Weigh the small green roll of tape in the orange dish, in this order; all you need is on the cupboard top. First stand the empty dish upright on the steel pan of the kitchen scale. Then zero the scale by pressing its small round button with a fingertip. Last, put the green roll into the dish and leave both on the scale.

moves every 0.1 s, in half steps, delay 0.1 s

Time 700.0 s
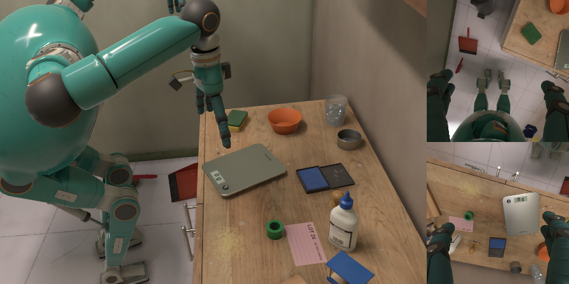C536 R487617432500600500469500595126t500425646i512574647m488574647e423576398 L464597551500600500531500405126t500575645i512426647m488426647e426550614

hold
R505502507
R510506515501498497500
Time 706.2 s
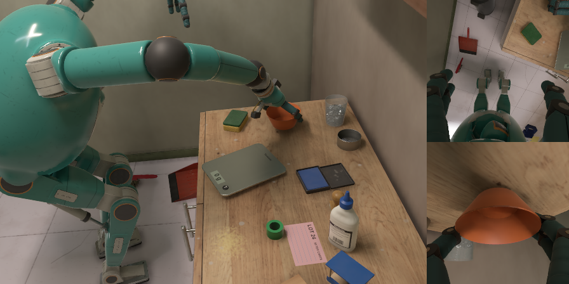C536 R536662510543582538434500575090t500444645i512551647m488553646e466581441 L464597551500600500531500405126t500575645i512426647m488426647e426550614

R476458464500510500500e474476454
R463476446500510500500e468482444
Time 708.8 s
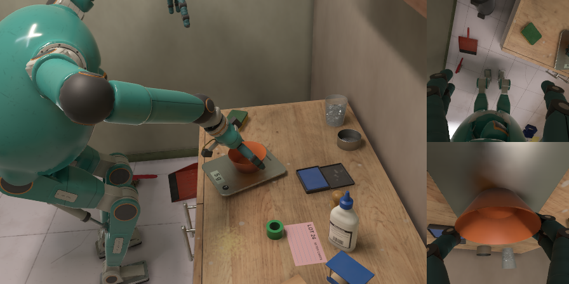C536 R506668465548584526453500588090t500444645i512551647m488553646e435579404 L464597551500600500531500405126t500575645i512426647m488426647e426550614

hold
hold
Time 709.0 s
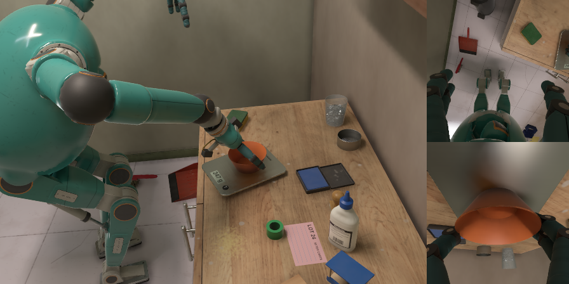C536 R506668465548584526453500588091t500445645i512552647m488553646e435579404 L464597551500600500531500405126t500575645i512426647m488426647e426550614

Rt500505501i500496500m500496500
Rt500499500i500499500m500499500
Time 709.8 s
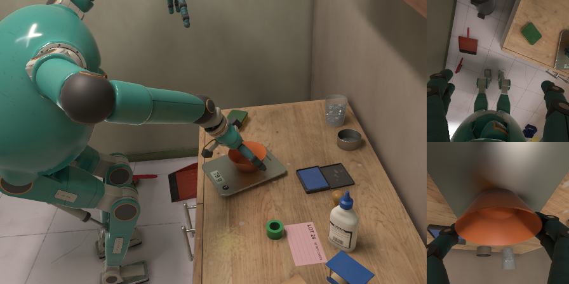C536 R506668465548584526453500588110t500435645i512562647m488563647e435579404 L464597551500600500531500405126t500575645i512426647m488426647e426550614

Rt500495500
hold
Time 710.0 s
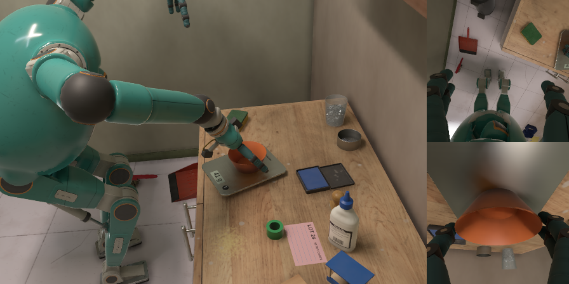C536 R506668465548584526453500588120t500431645i512568647m488569646e435579404 L464597551500600500531500405126t500575645i512426647m488426647e426550614

Rt500499500
hold
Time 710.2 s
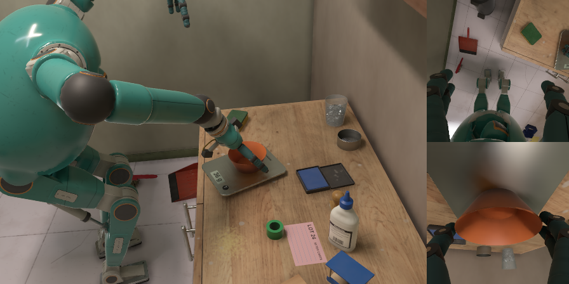C536 R506668465548584526453500588122t500430645i512569647m488569646e435579404 L464597551500600500531500405126t500575645i512426647m488426647e426550614

R497498497499500503500
R491496493499500509500
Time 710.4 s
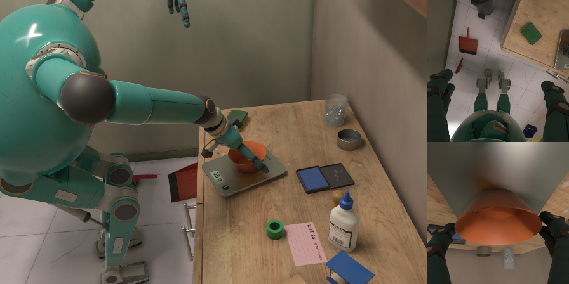C536 R506668465546585525453499588122t500430645i512569647m488569646e435579404 L464597551500600500531500405126t500575645i512426647m488426647e426550614

R481494488500500517500
R468492484499500526500
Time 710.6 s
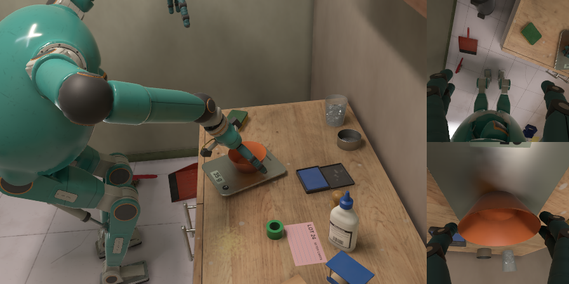C536 R503667463539588525453496588122t500430645i512569647m488569646e434580403 L464597551500600500531500405126t500575645i512426647m488426647e426550614

R461490482499500532500
R458488484500500534500
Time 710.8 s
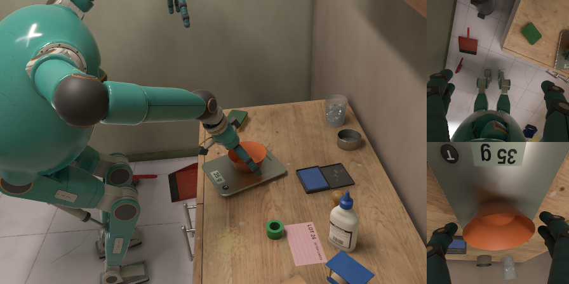C536 R499666462531592525454492588122t500430645i512569647m488569646e432580402 L464597551500600500531500405126t500575645i512426647m488426647e426550614

R455490489501500536500
R455494489501500536500
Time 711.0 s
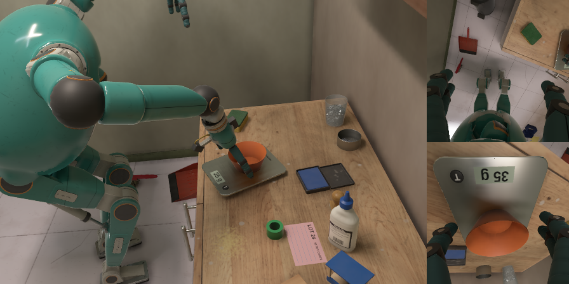C536 R493665460515595525456484588122t500430645i512569647m488569646e431580401 L464597551500600500531500405126t500575645i512426647m488426647e426550614

R454494492499498537500
R455494493498500535500
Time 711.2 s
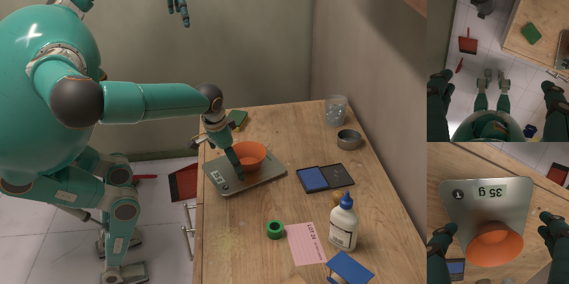C536 R487664459502597525458478588122t500430645i512569647m488569646e432580402 L464597551500600500531500405126t500575645i512426647m488426647e426550614

R462496495500500530500
R473498495500500522500
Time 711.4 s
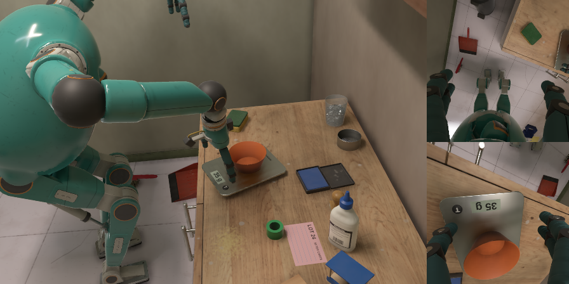C536 R484664459494597525460474588122t500430645i512569647m488569646e433579402 L464597551500600500531500405126t500575645i512426647m488426647e426550614

R484498497500500513500
R494500500
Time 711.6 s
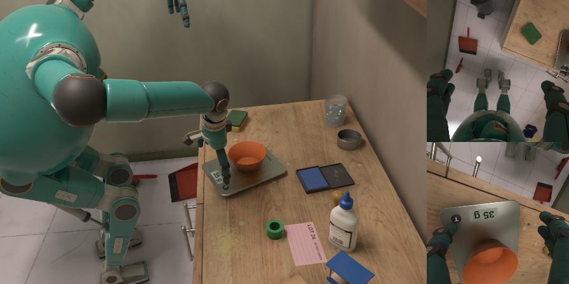C536 R482664459489596526461472588122t500430645i512569647m488569646e433579402 L464597551500600500531500405126t500575645i512426647m488426647e426550614

hold
R500500500
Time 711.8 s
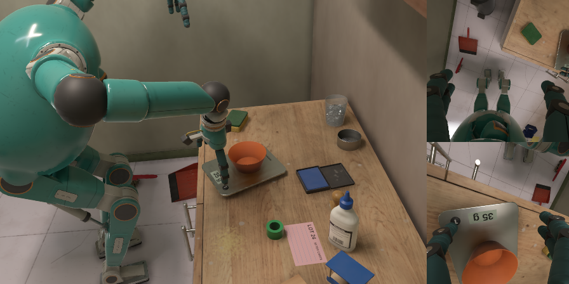C536 R482664459489596526461472588122t500430645i512569647m488569646e433579402 L464597551500600500531500405126t500575645i512426647m488426647e426550614

hold
R500504500
R501514502
